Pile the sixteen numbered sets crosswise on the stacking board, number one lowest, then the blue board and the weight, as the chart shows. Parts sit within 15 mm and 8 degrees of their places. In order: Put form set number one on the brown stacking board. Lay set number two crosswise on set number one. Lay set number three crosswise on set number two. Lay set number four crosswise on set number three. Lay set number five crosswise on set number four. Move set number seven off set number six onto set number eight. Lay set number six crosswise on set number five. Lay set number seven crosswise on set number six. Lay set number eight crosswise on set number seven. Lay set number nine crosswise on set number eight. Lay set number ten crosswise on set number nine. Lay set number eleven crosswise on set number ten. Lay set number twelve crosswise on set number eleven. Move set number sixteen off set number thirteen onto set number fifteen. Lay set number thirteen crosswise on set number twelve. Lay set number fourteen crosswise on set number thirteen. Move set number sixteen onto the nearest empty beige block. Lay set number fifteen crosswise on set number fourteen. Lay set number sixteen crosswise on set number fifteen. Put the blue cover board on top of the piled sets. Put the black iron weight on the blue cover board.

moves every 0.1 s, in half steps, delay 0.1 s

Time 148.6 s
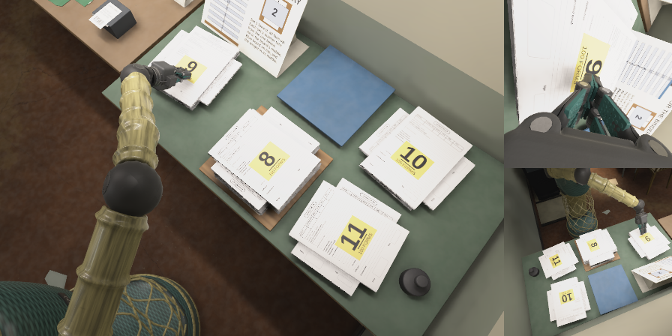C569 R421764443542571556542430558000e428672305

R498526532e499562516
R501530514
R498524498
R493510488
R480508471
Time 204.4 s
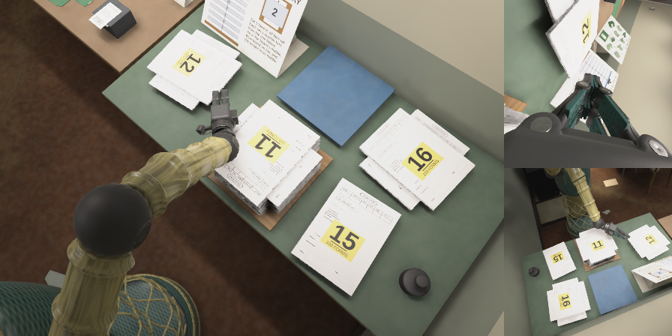C569 R457748408491532594497405532000e434636282

Re566510468
R504502496e570516466
Re568518466
Re564522468
Re562524471
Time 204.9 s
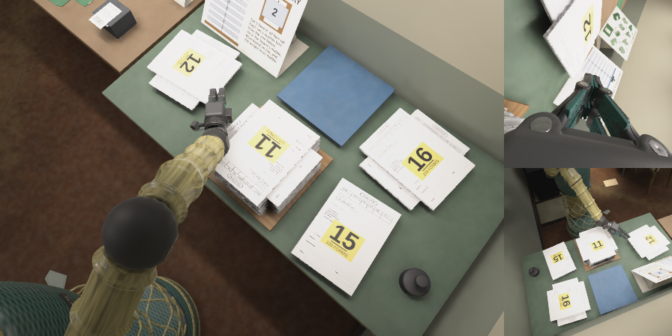C569 R455749409495533594498406533000e448639276

Re560526471
R502500500e558530471
Re554532471
Re553532473
Re549532475
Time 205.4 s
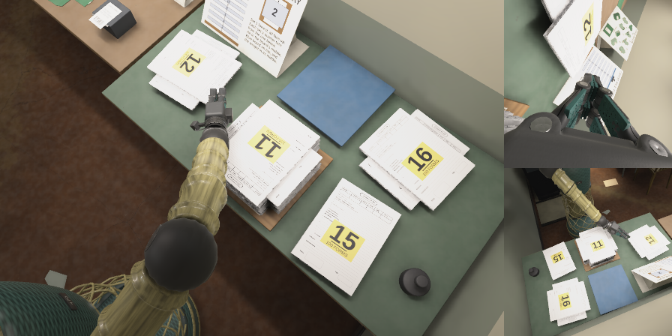C569 R456749410495533594498406533000e463646268

Re545532476
R496502500e541534478
R498500500e539534478
Re537534480
Re535534480
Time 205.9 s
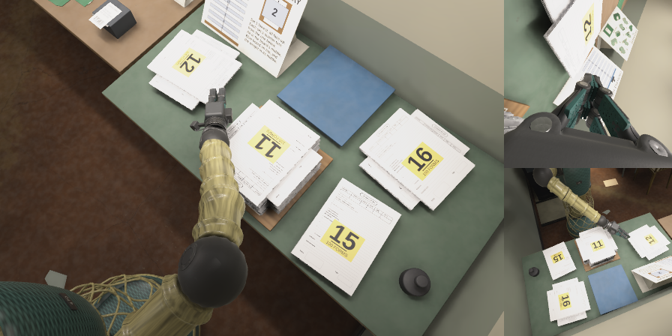C569 R455749409495533594498406533000e475655262

Re533534480
Re531534482
Re531534482
Re527534484
Re525536485
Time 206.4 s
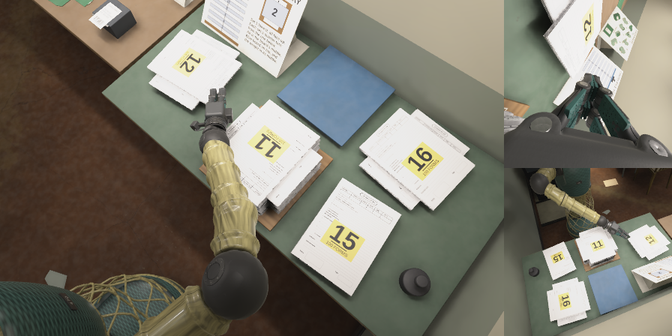C569 R455749410495533594498406533000e483663258

Re525534483
Re523534487
Re521534487
Re521536487
R500500500e519536489
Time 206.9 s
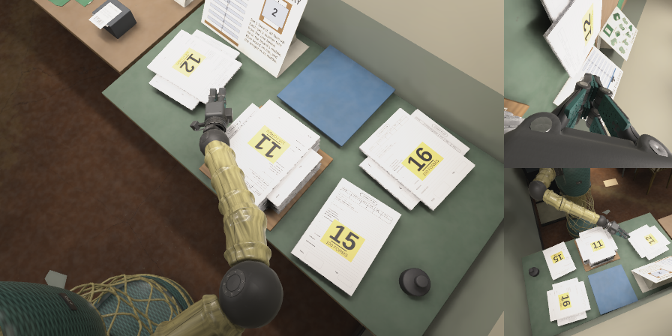C569 R455749409495533594498406533000e489672254

Re519534487
Re517536489
Re517536487
Re515536489
Re515536489
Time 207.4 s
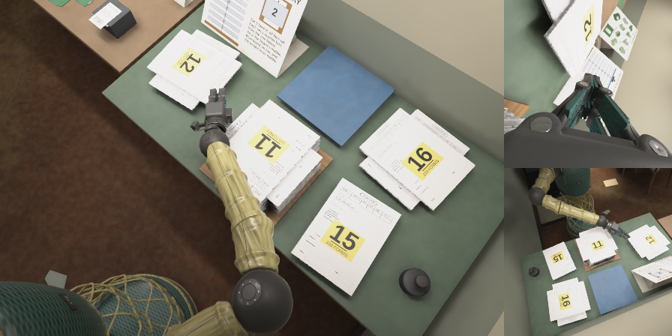C569 R456749409495533594498406533000e494681251

Re515540489
Re515540487
Re513542489
Re512540491
Re511540489
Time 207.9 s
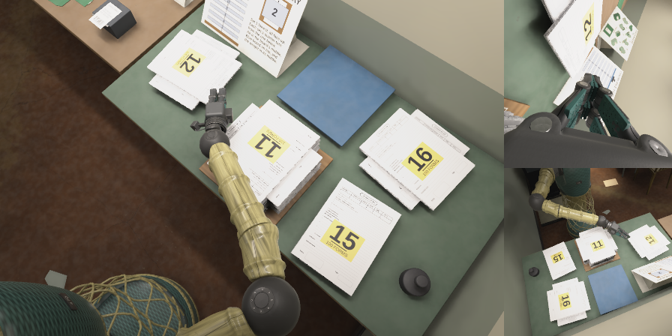C569 R456749409495533594498406533000e497691248

Re511544489
Re510544491
R487506517496508500500e493532520
R464518540488522501500
R447524557484532501500
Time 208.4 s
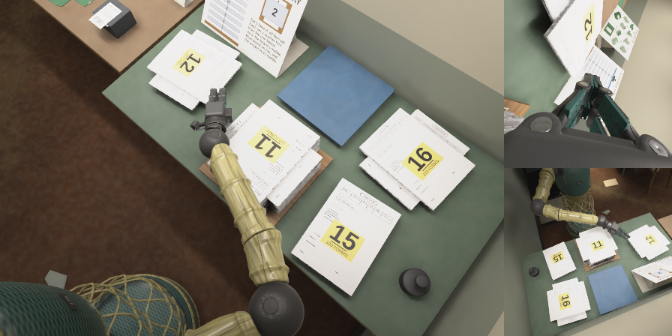C569 R456749410496534594499406534000e499701248

R447524559482536501500
R451524557480536503500
R451524559480534503500e415484603
R447526561480532505500e409496601
R445528563478532507500e401504600
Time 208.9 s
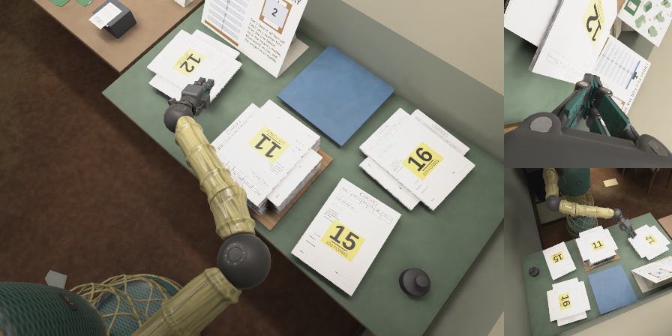C569 R444755425521548585512413547000e481697274

R445530565478532507500
R446534569480532509500
R448534567482530509500
R451532563486524509500
R461528554492514504500
